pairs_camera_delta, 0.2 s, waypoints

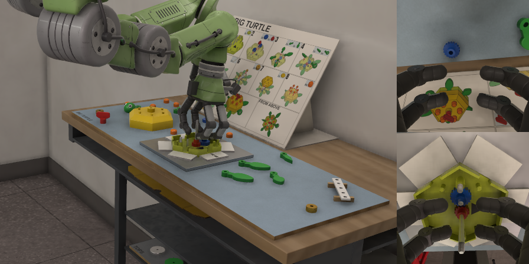R 2 14 1491, -17 96 23, 57 28 -77, 30, tips 18 -23 130, 18 22 130, -18 22 130, -18 -21 130. L 33 -95 1725, 9 92 38, -47 -30 83, 35, tips 18 26 131, 18 -25 131, -18 -25 130, -18 25 130. Base. Camera 522, 5 -95 -31

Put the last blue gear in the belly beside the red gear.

R: position x=-1 y=-1 z=+0 grip=+1 thumb thumb_x=+0 thumb_y=+1 thumb_z=+0 index index_x=+0 index_y=+0 index_z=+1 middle middle_x=+0 middle_y=+1 middle_z=+0 ring ring_x=+0 ring_y=-1 ring_z=+0 | L: position x=+0 y=+0 z=+0 grip=+1 thumb thumb_x=+0 thumb_y=+0 thumb_z=+0 index index_x=+0 index_y=-1 index_z=+0 middle middle_x=+0 middle_y=+0 middle_z=+0 ring ring_x=+0 ring_y=+0 ring_z=+0 | base forward=+0 left=+0 turn_left=+0.0
